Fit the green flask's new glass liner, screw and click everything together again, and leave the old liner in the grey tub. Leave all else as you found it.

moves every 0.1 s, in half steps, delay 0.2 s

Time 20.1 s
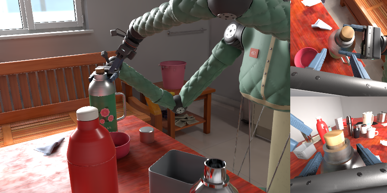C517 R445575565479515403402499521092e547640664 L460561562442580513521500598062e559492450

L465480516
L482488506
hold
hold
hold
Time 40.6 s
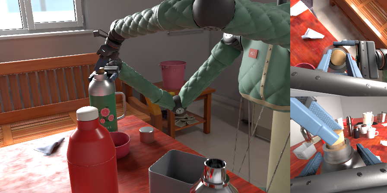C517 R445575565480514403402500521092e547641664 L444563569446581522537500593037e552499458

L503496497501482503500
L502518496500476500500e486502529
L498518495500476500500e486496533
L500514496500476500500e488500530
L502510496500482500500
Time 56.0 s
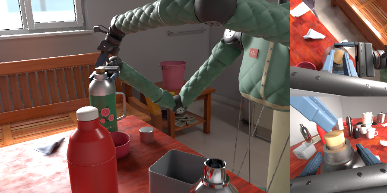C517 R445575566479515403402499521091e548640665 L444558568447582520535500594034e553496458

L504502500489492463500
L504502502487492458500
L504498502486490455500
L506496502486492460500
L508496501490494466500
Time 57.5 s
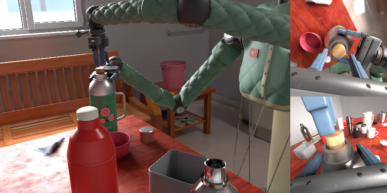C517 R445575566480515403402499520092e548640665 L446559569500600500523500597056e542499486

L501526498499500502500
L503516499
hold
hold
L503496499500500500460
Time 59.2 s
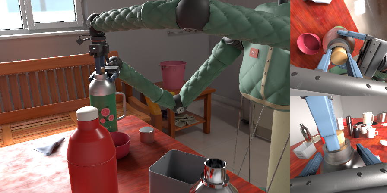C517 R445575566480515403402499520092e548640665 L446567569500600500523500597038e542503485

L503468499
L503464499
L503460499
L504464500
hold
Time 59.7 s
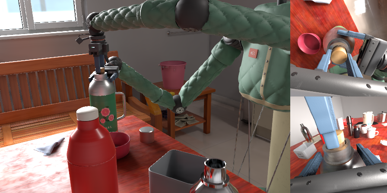C517 R445575566480515403402500520092e548640665 L446564569500600500523500597038e542502485

L501504498
hold
L501500498
R503516499507500499508 L503496499
R502502501 L502484496
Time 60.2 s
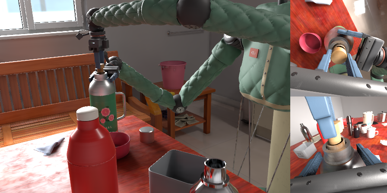C517 R445575566480515403402499520092e548640665 L446561569499600500523500597037e542500486

R504488506 L498470488
R510470528 L492470466500498500500
R517474553e506490528 L486480444500496500500
R522482578e522496542 L476500423502496501500
R525490591503502499460e531498552 L467520413500496500500
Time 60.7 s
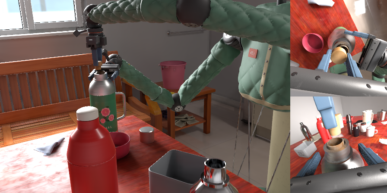C517 R446573570480518404402500520100e546638668 L444557565500600499522501598037e543498485

R526502578504508495460 L466544415500494500500
R528510553507516494460 L469556422500494500500
R529518523510524491460 L473572428499494502500
R529520499513530490476 L479580441499494502500
R527524487513532490500 L483588452500494500500
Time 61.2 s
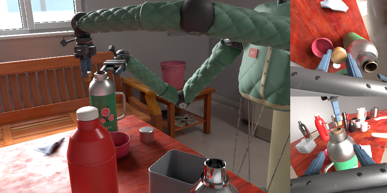C517 R452574589472522407404502529066e556638683 L435567543500600500517500598037e544504476

R528526486515532489500 L488594460500496500500
R530526484514532488500e517512496 L491600470499496502500e486564514
R530524486514532488500e512516486 L493598475499494502500
R530526486514532488500 L496598483500494500500
R529526488515532489500 L497602486500494500500
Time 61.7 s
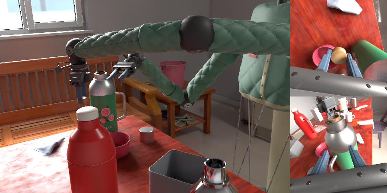C517 R459581586450537422417506556053e563640688 L430592532500600500513500599037e542518473

R530526486515532489500 L500602489
R531524489515532489500 L499600491499494502500
R532524490513532490500 L500598494
R531524489513532490500 L502590496500496500500
R531524489514530488500 L503574497
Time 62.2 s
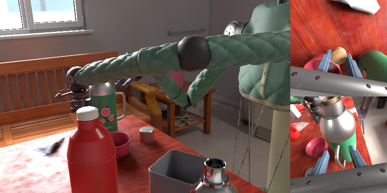C517 R467588583435552445438505579053e565644682 L429620530500600500507500600037e540533474

R528520490513528490500 L504556502
R523514492509522493500 L504536500
R518508494506514496500 L504522500
R512502498503508497500 L503508499
hold
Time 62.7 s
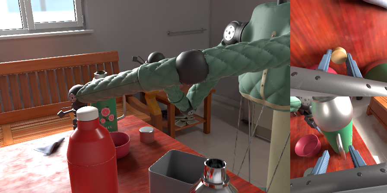C517 R473594581428562468460501592053e563647673 L429637529500600500506500600037e540544478

hold
hold
R501496498
hold
R499498497
hold
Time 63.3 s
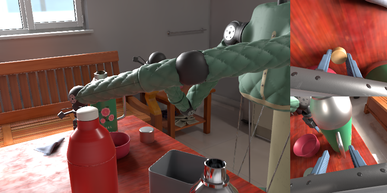C517 R474595581428563470462500592053e563647672 L429638529500600500506500600037e540545478

hold
hold
L503500499502498501525
hold
hold
hold
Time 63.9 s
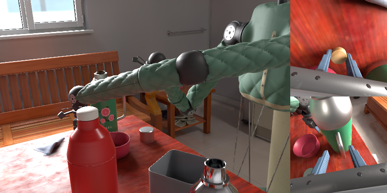C517 R473595580428563470462500592053e563647672 L429638529500600500506500600037e540545478

hold
hold
R497500497502498501500 L503484499499502502500
R483512495502494501500 L503468499
R471520492499490502500 L503452499500510500500
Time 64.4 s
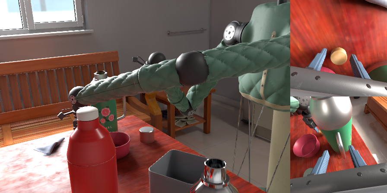C517 R473595581428563470462500592053e563647672 L429638529500600500505500600062e540546478

R463526491499488502500e507502503 L504444500500522500500
R465526490499490502500e503502499 L504436502500536500500
R474520489 L506430502500550500500
R486512492 L505418504500564500522
L508406508500572500500
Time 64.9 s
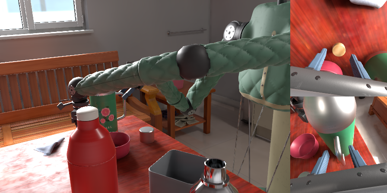C517 R465601579430562465454500589053e564647673 L429627529500600500521500598062e540539475

R501498498 L509394515500582500500
R503496499 L513392521500586500500
R503496499500500500460 L516392530500590500500e493460523
R503496499500500500460 L518396536501590498500e496460526
R503496499500500500460 L521396543501590498500
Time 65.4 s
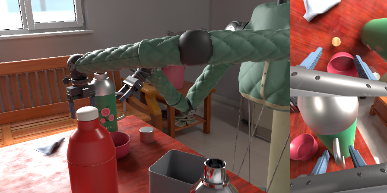C517 R463603578430562464454500589053e563647673 L430602533499600500579501562084e541527472

R503498499500500500460 L525404549500590500500
R503498499500500500473 L529408560500592500500
L531414567500590500500
L532428569500586500500
L534440570500582500500
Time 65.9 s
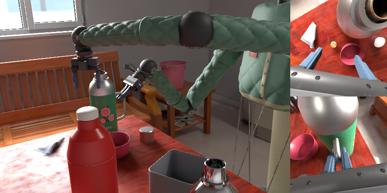C517 R463603578431562464454500589014e564647673 L436576545500600500598500482084e542513475

L531458565500572500500
L526476556500562500500
L523490544501550498500
L521498537501540498500
L514514523500526500500
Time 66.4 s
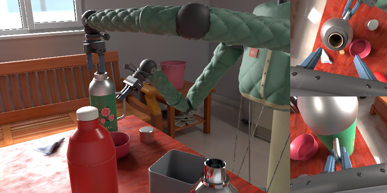C517 R463603578431562464454500589014e564647673 L443563563500600500563500423084e541508481

L508536512500512500500
L506544502500504500500
L503538499
L503522499
hold
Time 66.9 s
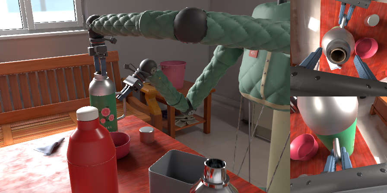C517 R463603578431562464454500589014e564647673 L446569569501600500545499411084e540512484

hold
hold
hold
L503498499
L504500500502500501460
L504498500502500501460
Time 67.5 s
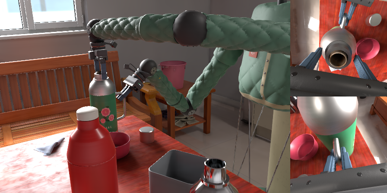C517 R463603578431562464454500589014e564647673 L446573569501600500545500411084e540514483

L503496497500500500460
L503496499500500500460
L503498499500500500490
L503506499499496502490
L503512497499492502490
L503514499500480500500
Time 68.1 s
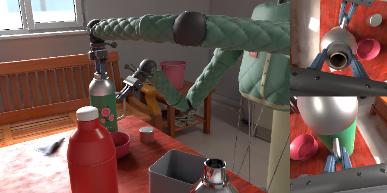C517 R463603578431562464454501589014e564647673 L446573569500600500545500411059e540514483

L503514499500464500500
L503514499500452500500e496508516
L503512499500444500500e496506516
L504512500500432500500e496506514
L504510502500420500500
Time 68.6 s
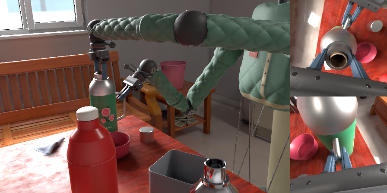C517 R463603578431562464454500589014e563647673 L446573569500600500562500421059e540514483

L503508499500406500500
L504504500500394500500
L504500500500388500500
L504496500500390500500
L504496500500388500500
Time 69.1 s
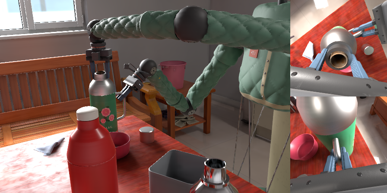C517 R463603578431562464454500589014e563647673 L446573569500600500599500486059e540510484

L504496500500388500500e498488521
L504496500500390500500
L504496500500390500500
L504496500500390500500
L504496500500390500500
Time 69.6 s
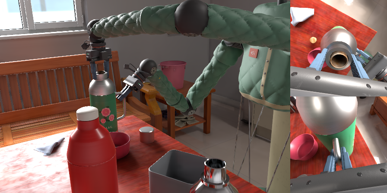C517 R463603578431562464454500589014e563647673 L446573569500600500564500577059e541505485

L504496500500390500500
L504496500500392500500
L504496500500390500500e497486529
L504496500500390500500
L504496502500390500500
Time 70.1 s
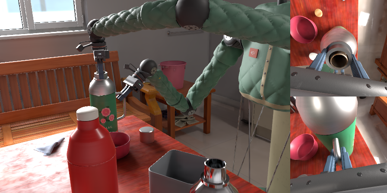C517 R463603578430562464454500589014e564647673 L446573569500600500469500595059e542500487

L504496500500388500500
L503496499500392500500
L503496499501390498500
L504496502500408500500
L504494502500430500525
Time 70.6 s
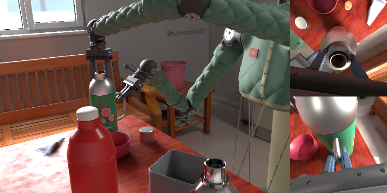C517 R463603578430562464454500589014e564647673 L446573569500600500403500523059e543493490

L504496500500462500500
hold
hold
hold
L503496497500526500500
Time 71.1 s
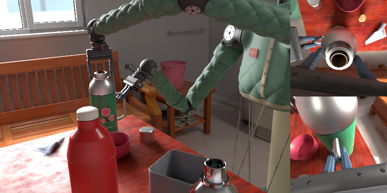C517 R463603578431562464454500589014e563647673 L446573569500600500404500471084e544489493

L503496499500558500500
L503496499500586500500
L503496499500604500500
L503496499500612500500
L503498499500612500500e488540504
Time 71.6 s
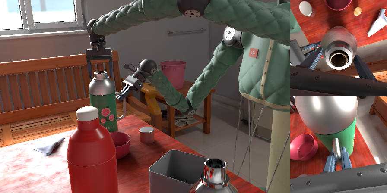C517 R463603578431562464454500589014e563647673 L446572569500600500400500508084e544492491

L503496497500612500500
L505496498500612500500
L503496499500610500500
L503496499500612500500
L503498499502612501500
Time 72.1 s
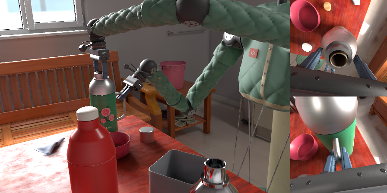C517 R463603578431562464454500589014e563647673 L446572569500600499456501590084e542499488

L503496499502614501500
L504496500500612500500
L504496500499610502500e491524511
L503496499499612502500
L503496499500610500500
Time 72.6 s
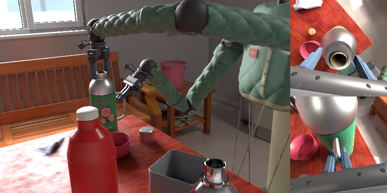C517 R463603578430562464454500589014e563647673 L446572569500600500555500584084e541505485

L503498499501610498500
L503496497500614500500
L503496497500610500500
L504496500500612500500
L503498499500612500500
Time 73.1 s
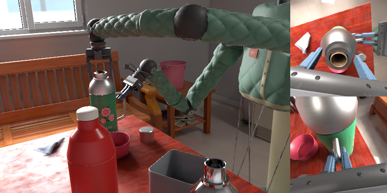C517 R463603578431562464454500589014e563647673 L446572569500600500600500495084e540510484

L503496499502612501500
L503494499500614500500
L505496498500612500500e495518513
L504496500500612500500
L503496499500602500500
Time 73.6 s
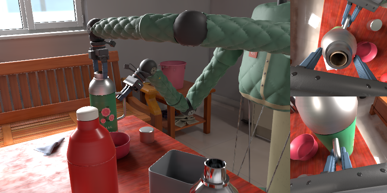C517 R463603578431562464454500589014e563647673 L446572569500600500547500412084e540514483

L503498499500590500500
L503498499500558500500
L503496499500524500500
hold
hold
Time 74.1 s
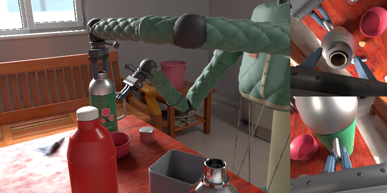C517 R463603578431562464454500589014e563647673 L446572569501600500466500406084e539516483

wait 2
L505496498
L505496498499500502460
L503496497499500502460
L503496497500500500460
L503496497502500501460
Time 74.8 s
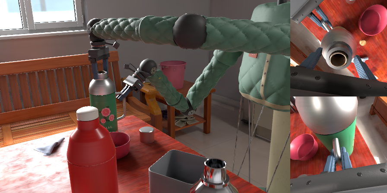C517 R463603578431562464454500589014e563647673 L446572569500600500464500407082e539516483

L503496499500496500490
L503496499500478500490
L504496500500454500490
L504496500502422501500
L503496499500400500500
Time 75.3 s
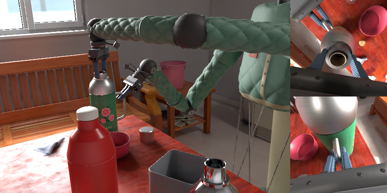C517 R463603578431562464454500589014e563647673 L446572569500600500470500405059e539516483

L503496499500390500500
L503496499500390500500e497494518
L503496499500386500500
L503496497500390500500
L503496497500388500500
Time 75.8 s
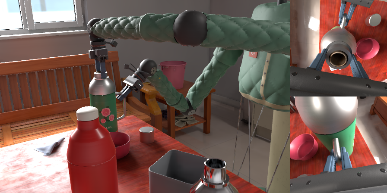C517 R463603578431562464454500589014e563647673 L446572569500600500555500416059e540513483

L503496497500388500500
L503496499500388500500
L504496500500390500500e499490519
L505496498500390500500
L505496498500390500500
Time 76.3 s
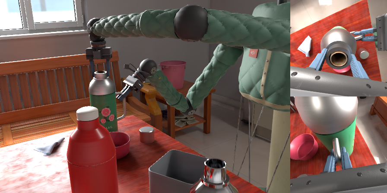C517 R463603578431562464454500589014e563647673 L446571569500600500600500505059e540510484

L503496497498390499500
L504496500498388499500
L504496500500388500500
L504496500500388500500
L504496500500390500500e498486525
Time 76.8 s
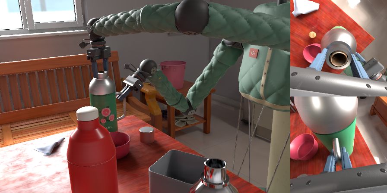C517 R463603578431562464454500589014e563647673 L446571569500600500548500588059e541504485

L504496500500390500500
L504496500500390500500
L504496500500388500500
L504496500500388500500
L504496500500388500500
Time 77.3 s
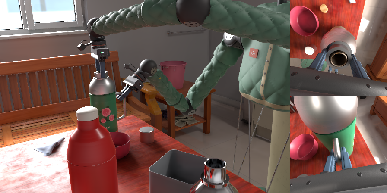C517 R463603578430562464454500589014e564647673 L446571569500600500448500586059e543497487

L504496500500388500500
L504496500501394498500
L504496500501410498500
L504492500498436499500e497496529
L504480500498466499500e496498526
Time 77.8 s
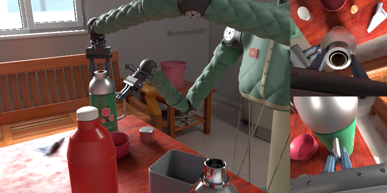C517 R463603578431562464454500589014e563647673 L446571569500600500400500501059e544491490

L504464500e497500518
L503444497e498496514
L503430497e500490515
L503420499e501488518
L503422499e502488520
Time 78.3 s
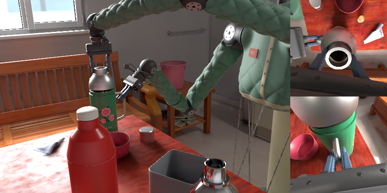C517 R463603578431563464454500589014e563647673 L446565569500600500404500471059e546485493

L503434499
L504454500
L503476499
L503490497
hold
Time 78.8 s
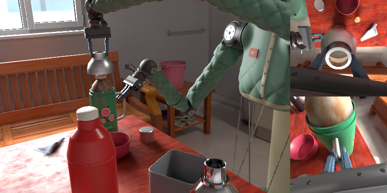C517 R463603578431563464454500589014e563647673 L446548569500600500404500471059e549478494

hold
L517496485502506501500
L535494469502512501500
L555492447500520500500
L568494435500524500500
